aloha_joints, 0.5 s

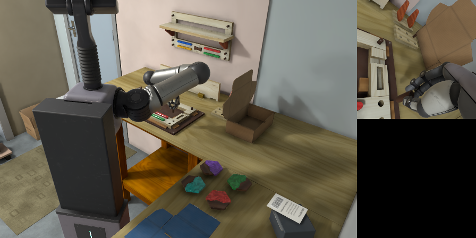R joints 116 51 55 124 -109 -102 143, 428 -225 999, 2 -6 -100, 26 -96 6, 2, tips 13 31 104, 20 48 105, 5 43 105, -9 36 47. Torso joints 827. Base. Camera -839 -466 1728, 84 14 -53, 17 -99 1
[2.023, 0.893, 0.954, 2.158, -1.902, -1.779, 2.500, 0.02, 0.013, 0.031, 0.104, 0.020, 0.048, 0.105, 0.005, 0.043, 0.105, -0.009, 0.036, 0.047, 0.827, 0.000, 0.000, 0.000]

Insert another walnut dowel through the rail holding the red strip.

[1.978, 0.876, 0.925, 2.143, -1.942, -1.741, 2.531, 0.00, 0.012, 0.041, 0.101, 0.018, 0.040, 0.102, 0.005, 0.041, 0.104, -0.009, 0.036, 0.047, 0.827, 0.000, 0.000, 0.000]
